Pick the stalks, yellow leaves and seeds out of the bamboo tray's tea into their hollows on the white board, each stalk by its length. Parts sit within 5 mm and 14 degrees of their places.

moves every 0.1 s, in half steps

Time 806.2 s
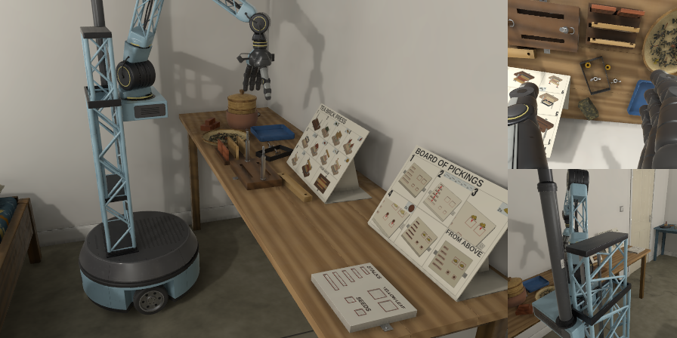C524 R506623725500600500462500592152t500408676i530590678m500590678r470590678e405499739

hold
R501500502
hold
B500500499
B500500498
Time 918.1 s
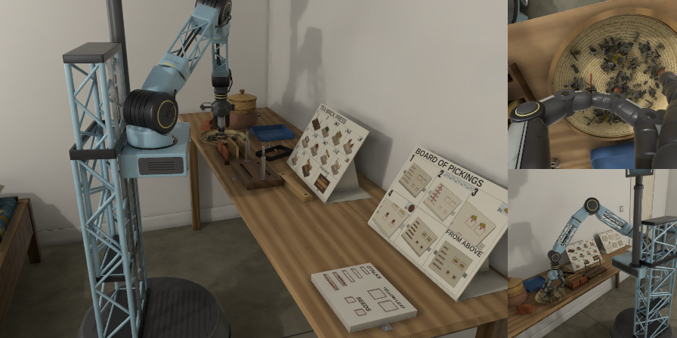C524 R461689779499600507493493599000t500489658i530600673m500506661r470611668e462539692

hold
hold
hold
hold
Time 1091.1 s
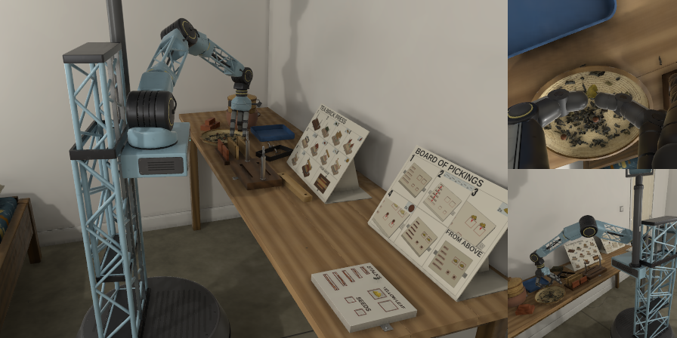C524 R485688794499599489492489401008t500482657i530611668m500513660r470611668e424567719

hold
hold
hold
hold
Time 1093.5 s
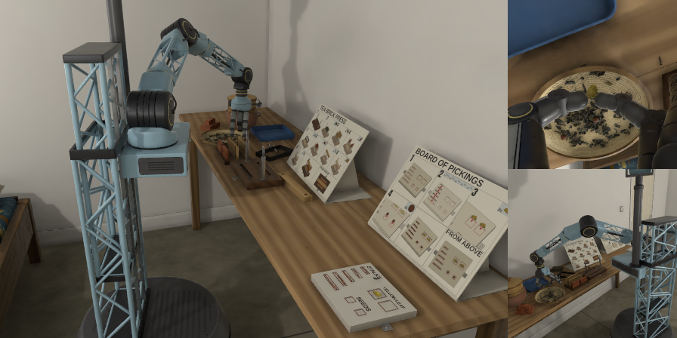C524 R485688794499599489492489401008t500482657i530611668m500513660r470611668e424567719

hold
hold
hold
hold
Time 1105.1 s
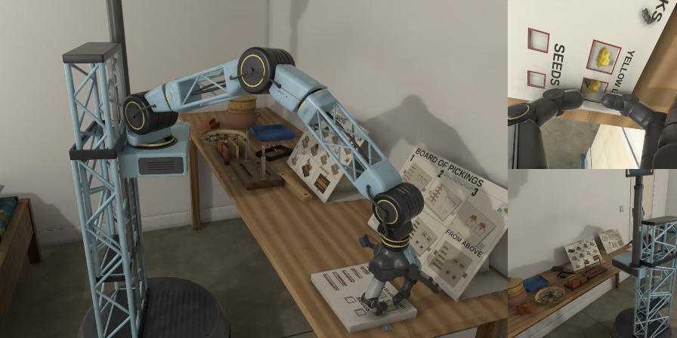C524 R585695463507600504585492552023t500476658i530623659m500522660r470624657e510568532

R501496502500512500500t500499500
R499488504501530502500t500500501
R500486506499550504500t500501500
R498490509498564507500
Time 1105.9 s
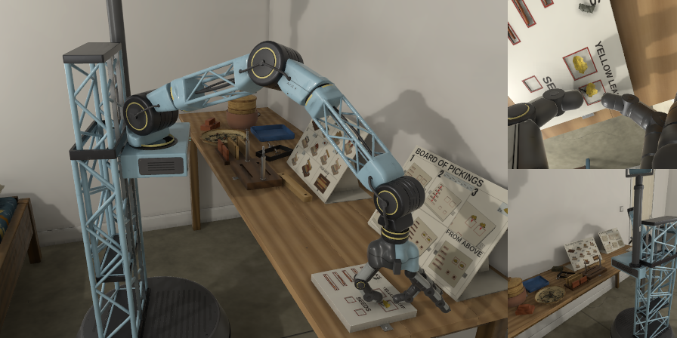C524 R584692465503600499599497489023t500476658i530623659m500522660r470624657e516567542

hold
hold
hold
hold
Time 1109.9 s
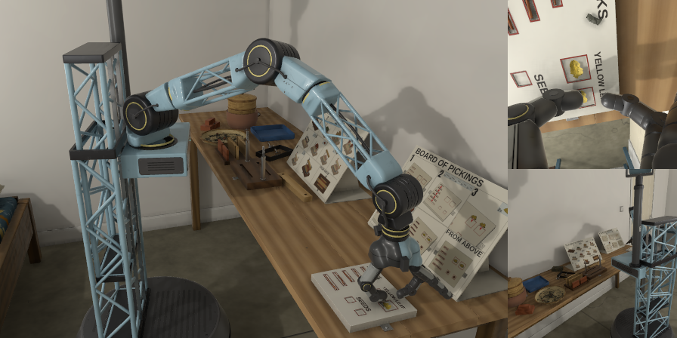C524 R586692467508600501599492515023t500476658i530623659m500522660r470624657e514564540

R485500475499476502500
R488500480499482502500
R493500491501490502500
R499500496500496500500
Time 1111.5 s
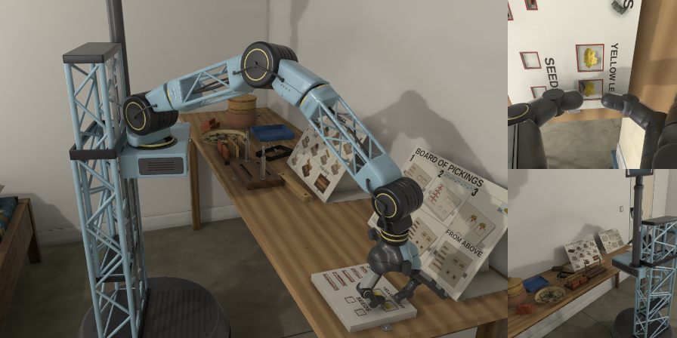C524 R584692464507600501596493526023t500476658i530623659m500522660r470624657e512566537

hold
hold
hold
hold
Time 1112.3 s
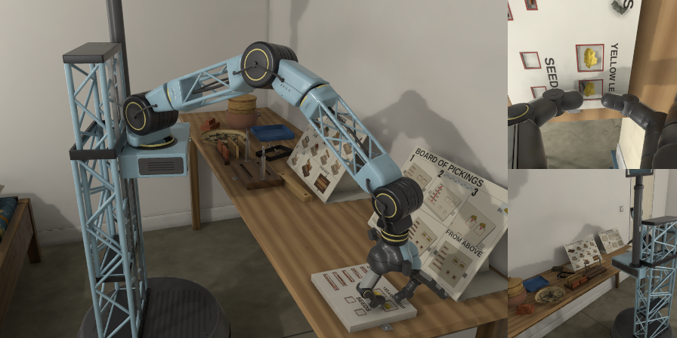C524 R584692464506600501596493526023t500476658i530623659m500522660r470624657e512566537

R500514494501492502500
R500516494
R499508498
R501502502
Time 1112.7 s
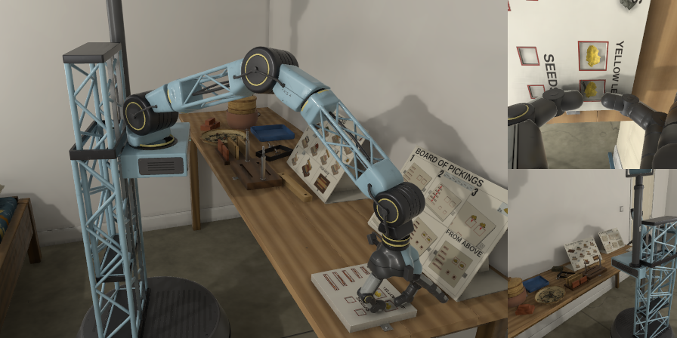C524 R585695463506600502595494529023t500476658i530623659m500522660r470624657e512569535

R505502503
R507500502
R507502502
R505502503
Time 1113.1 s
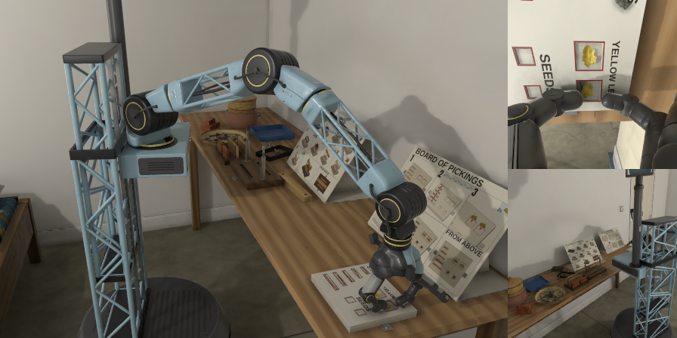C524 R586695464505600502595494529023t500475658i530623659m500522660r470624657e513569536

R505500503
Rt500501500
hold
hold
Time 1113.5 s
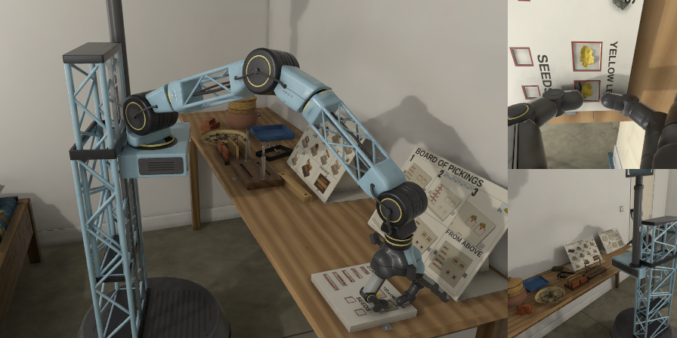C524 R586695464505600502595494529023t500476658i530623659m500522660r470624657e513570536

hold
hold
hold
hold
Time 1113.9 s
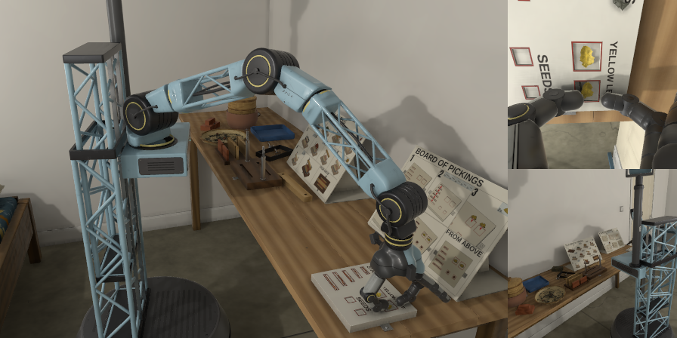C524 R586695464506600502595494529022t500476658i530623659m500522660r470624657e513570536

hold
Rt500500501
hold
hold
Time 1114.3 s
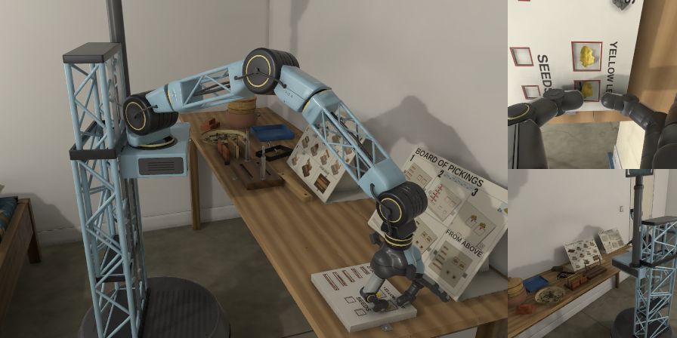C524 R586695464506600502595494529022t500476658i530623659m500522660r470624657e513570536

Rt500499500
hold
hold
hold
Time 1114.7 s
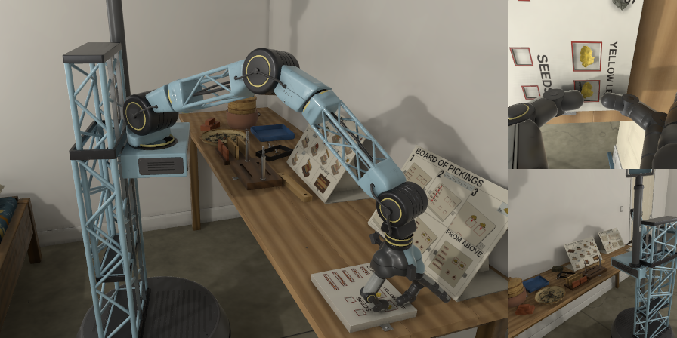C524 R586695464506600502595494529023t500476658i530623659m500522660r470624657e513570536

hold
hold
hold
hold
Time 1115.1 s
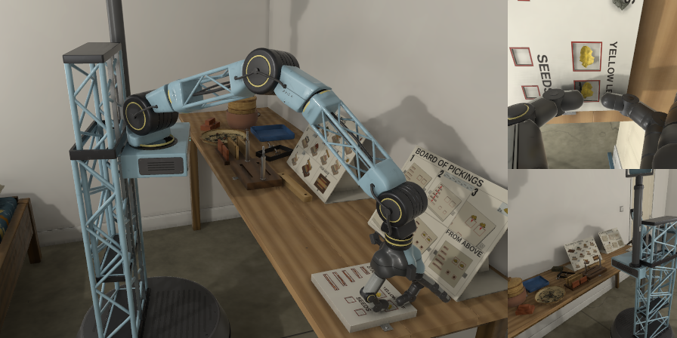C524 R586695464506600502595494529023t500476658i530623659m500522660r470624657e513570536

R502500499
R504500499
R505500496t500499501
hold
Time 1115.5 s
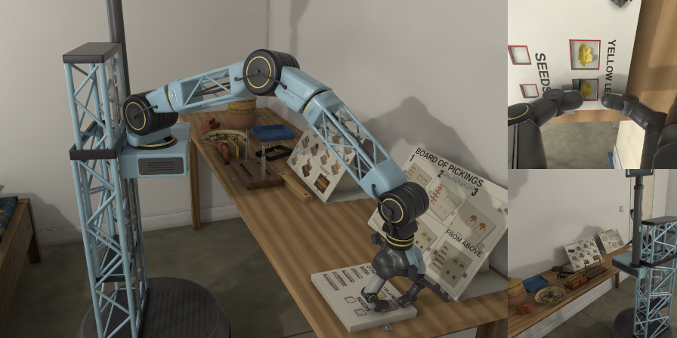C524 R587695463505600502595494529023t500476658i530623659m500522660r470624657e513570536

hold
R502500499
hold
hold
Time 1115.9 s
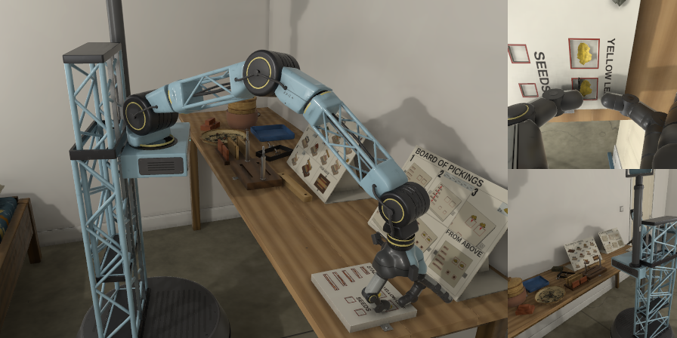C524 R587695463505600502595494529023t500475658i530623659m500522660r470624657e513571535

hold
hold
hold
hold
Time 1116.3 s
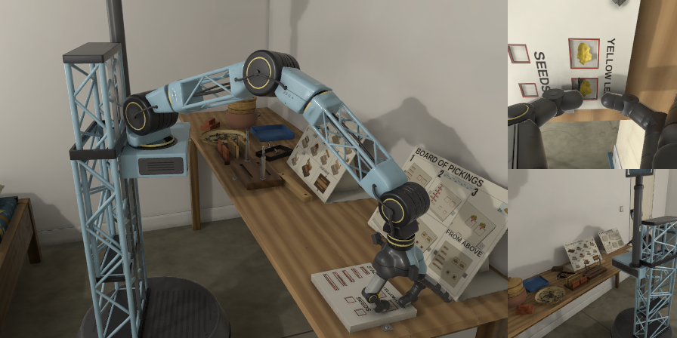C524 R587695463505600502595494529023t500475658i530623659m500522660r470624657e513571535

hold
Rt500501500
R500502500
hold
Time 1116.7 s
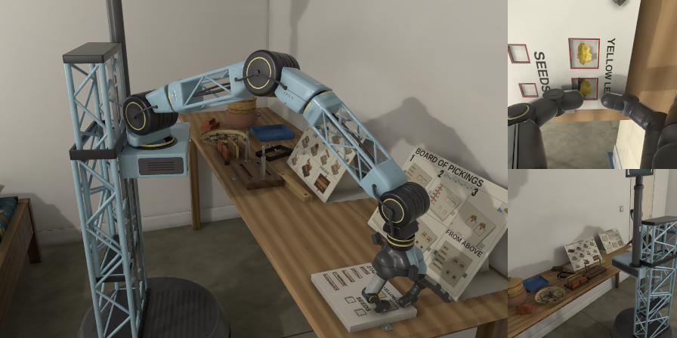C524 R587695463505600502595494529023t500476658i530623659m500522660r470624657e513571535

hold
hold
hold
hold
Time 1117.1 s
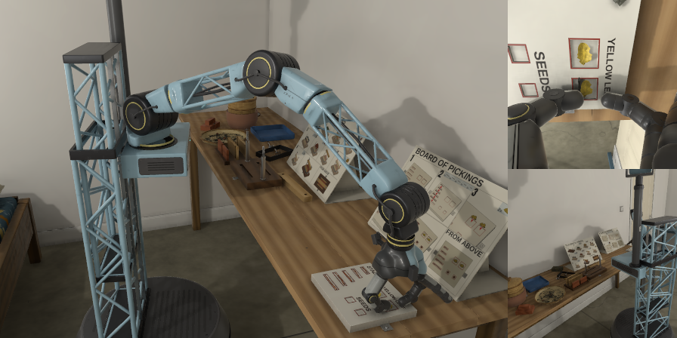C524 R587695463505600502595494529022t500476658i530623659m500522660r470624657e514571535

Rt500499500
hold
hold
hold
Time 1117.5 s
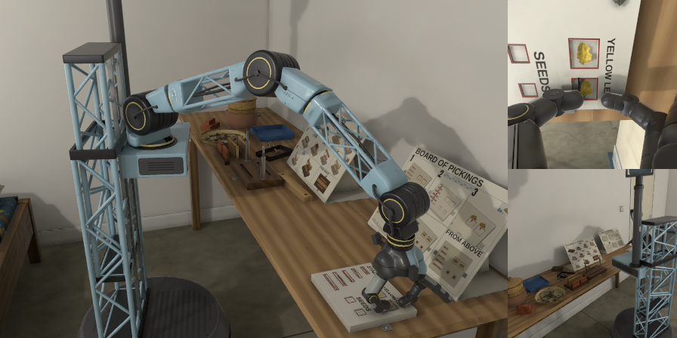C524 R587695463505600502595494529023t500476658i530623659m500522660r470624657e514571535

hold
R502500499
R500500500
R496500499
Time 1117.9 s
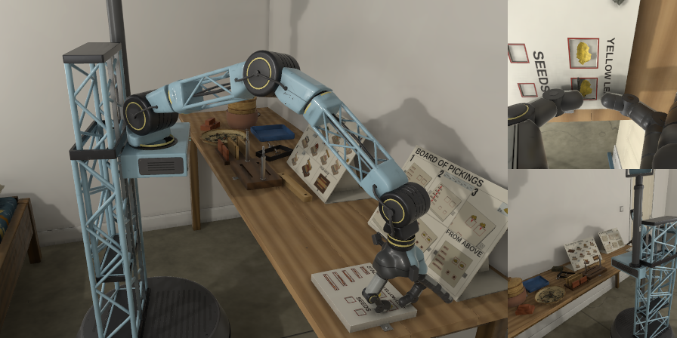C524 R587695463505600502595494529023t500476658i530623659m500522660r470624657e514571535

R491500498
R491498496
R493496498
R496490499
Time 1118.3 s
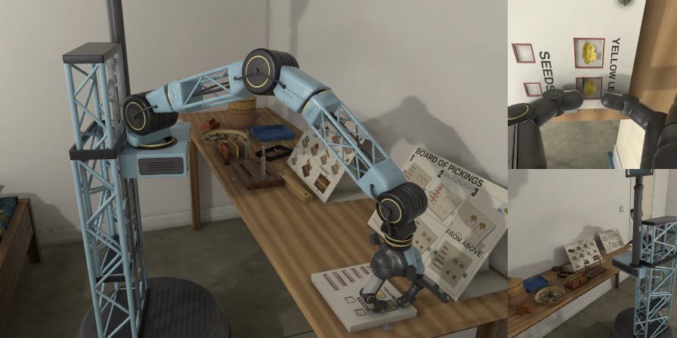C524 R586694463506600502595494529023t500476658i530623659m500522660r470624657e513570535

R497484503
R497482503
R499488502
hold
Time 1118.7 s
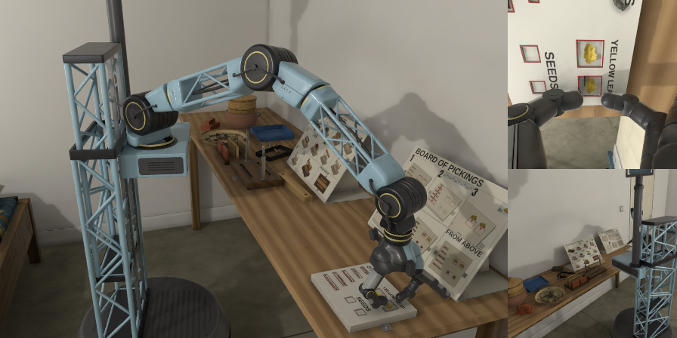C524 R585692463506600502595494529023t500476658i530623659m500522660r470624657e512567536

hold
hold
R500498500
hold
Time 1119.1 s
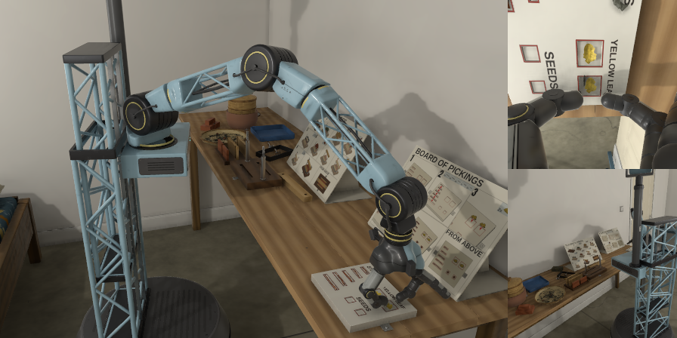C524 R585692463506600502595494529023t500476658i530623659m500522660r470624657e512567536

hold
hold
hold
hold
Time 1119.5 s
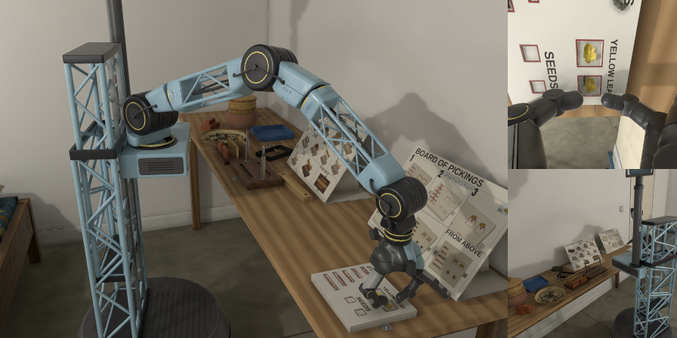C524 R585692463506600502595494529023t500476658i530623659m500522660r470624657e512567536

hold
hold
hold
hold
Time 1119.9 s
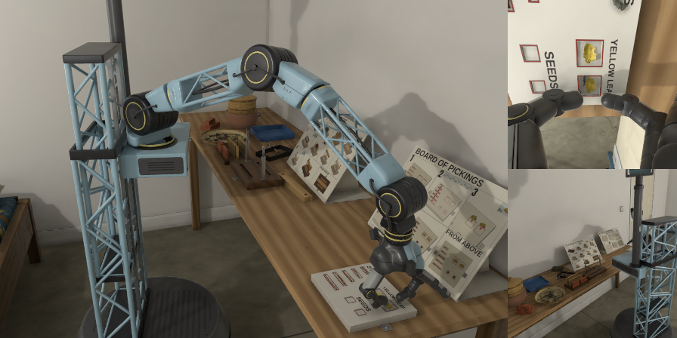C524 R585692463506600502595494529023t500476658i530623659m500522660r470624657e512567536

hold
hold
hold
hold
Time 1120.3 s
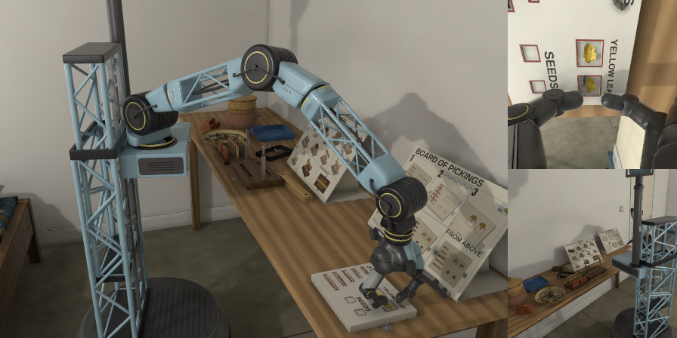C524 R585692463506600502595494529023t500476658i530623659m500522660r470624657e512567536

hold
hold
R499482504500496500500t500503500i500502498m500498500
R499466511500490500500t500501499i500501499m500498499r500499501
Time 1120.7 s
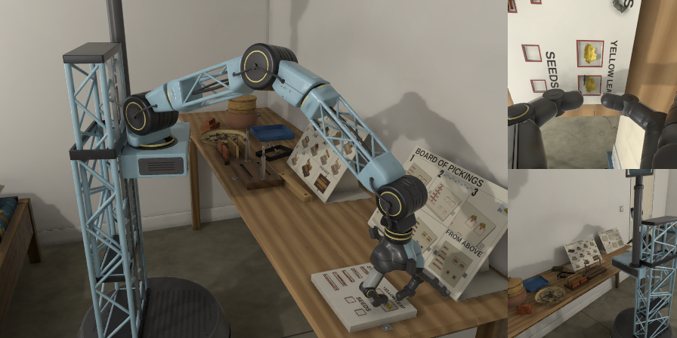C524 R585690464506600502595494531021t500477658i530622659m500521660r470624657e512567536

R499460527499472498500t500502499i500498501m500497499r500494505e492462517
R496472547499452498500t500502500i500502498m500498500r500501500
R497484555499438498500t500501500i500503497m500498500r500499500
R496490553502434499500t500500501i500506495m500500501r500503497
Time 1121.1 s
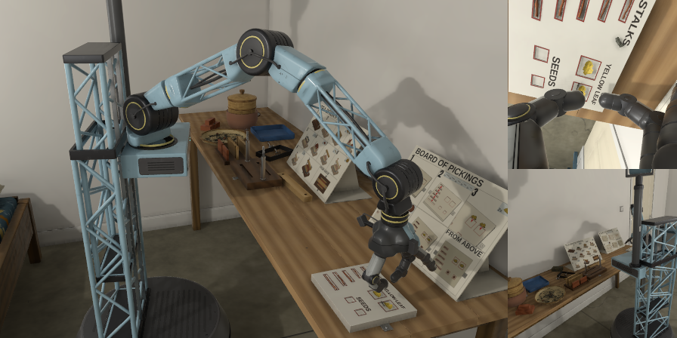C524 R585684473506600503578493562017t500478657i530620661m500519659r470622659e509558539

R495496551502434499500m500499500r500502499
R497500551502436499500t500501500m500500501
R496500553504436499500t500501500
R498504552504436499500
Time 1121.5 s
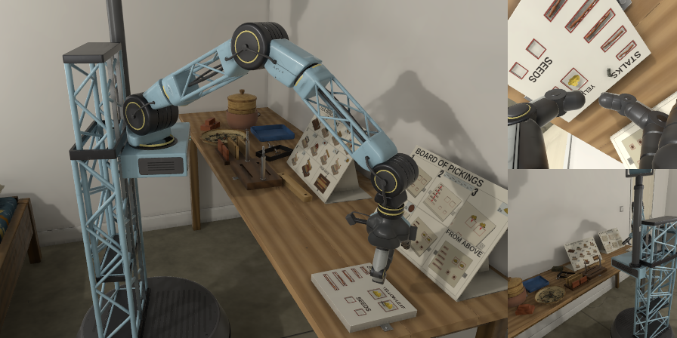C524 R584684483504600507541492591017t500478658i530624658m500519660r470625657e506553539

R497512551502444499500
R498520546502456499500
R498528530502474499500
R497530511
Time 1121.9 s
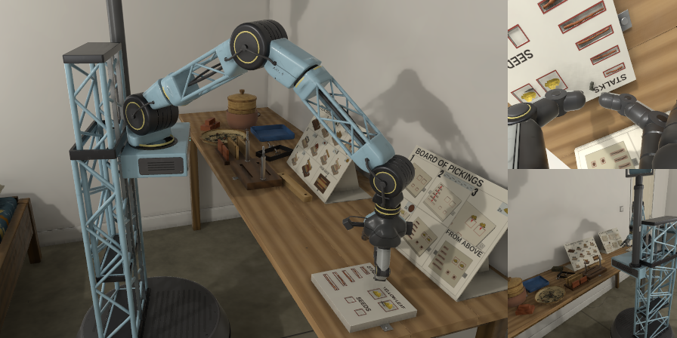C524 R584689491502600509515491598017t500479658i530624657m500519661r470624657e505553538

R499520502
hold
hold
hold
hold
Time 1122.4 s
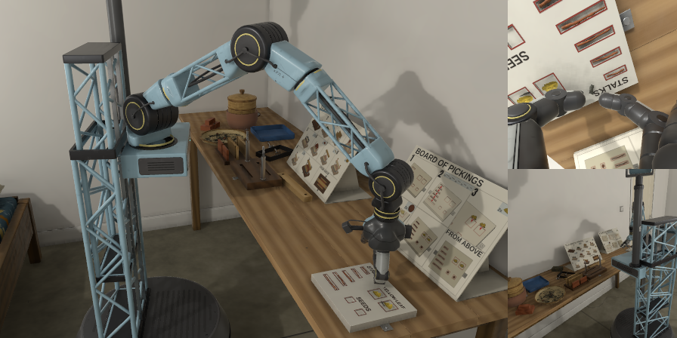C524 R584691491502600509516491598017t500479658i530624657m500519661r470624657e506554538

hold
hold
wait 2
R500506500
R500512500
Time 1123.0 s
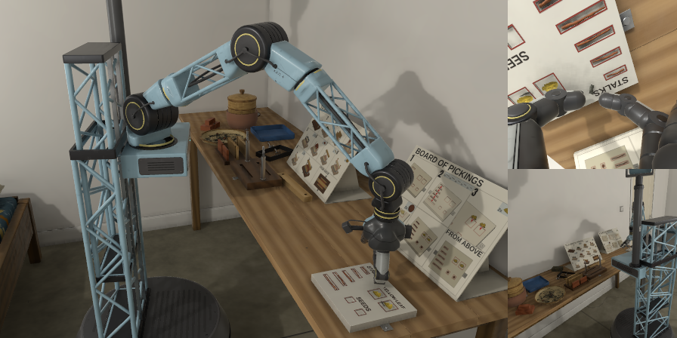C524 R584691491502600509516491598017t500479658i530624657m500519661r470624657e506554538

R498516501
R498514501
R498512501
R501508502
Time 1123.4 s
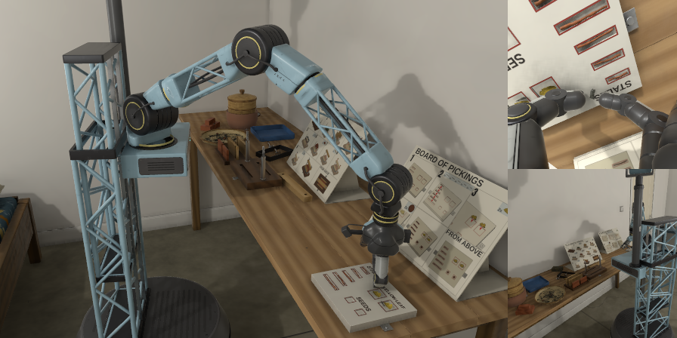C524 R583694491502600509516491598017t500479658i530624657m500519661r470624657e506556537

R501504502
hold
R500500500
hold
hold
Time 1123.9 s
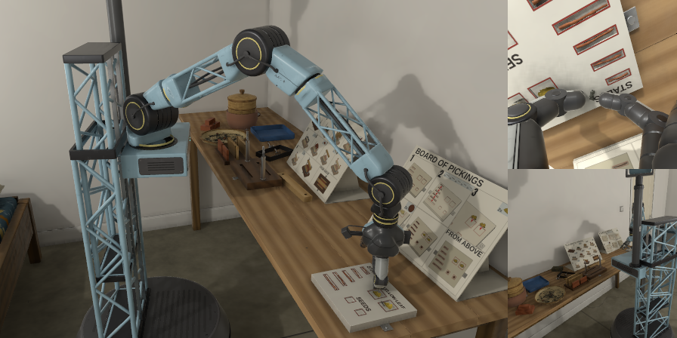C524 R584695491502600509516491598017t500479658i530624657m500519661r470624657e507556537

hold
hold
hold
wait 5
Rm500499499
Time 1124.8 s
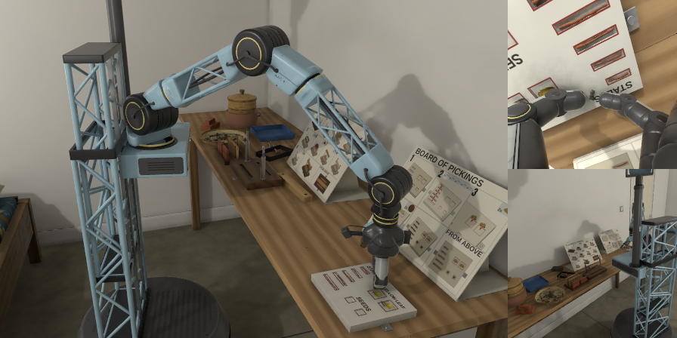C524 R584695491502600509516491598017t500479658i530624657m500519661r470624657e507556537

Rt500504500m500496499
Rt500505500m500495500
Rm500495500
Rt500504500m500495500
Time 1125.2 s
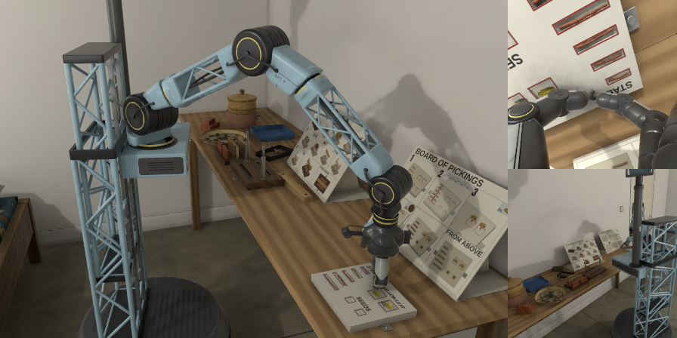C524 R584695491502600509516491598009t500482658i530624657m500514660r470624657e507556537

Rt500504500m500495500
Rt500504500m500495500
Rt500504500m500495500
Rt500504500m500495500
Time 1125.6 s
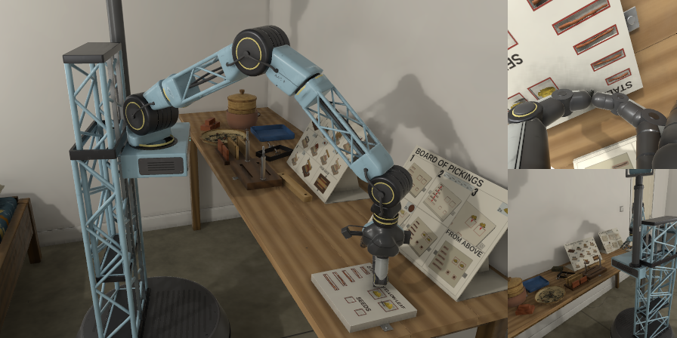C524 R584695491502600509516491598000t500486658i530624657m500509660r470624657e507556537

Rt500505500m500495500
Rt500505499m500495499
Rt500505499m500495499
Rt500506499
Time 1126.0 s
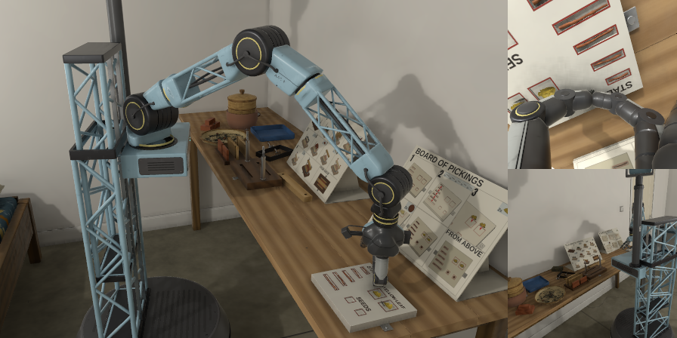C524 R584695491502600509516491598000t500489659i530624657m500507662r470624657e507556537

hold
Rt500502498m500495497
R500496500t500504496i500497502m500492495r500497503
R500490500i500494505r500494505
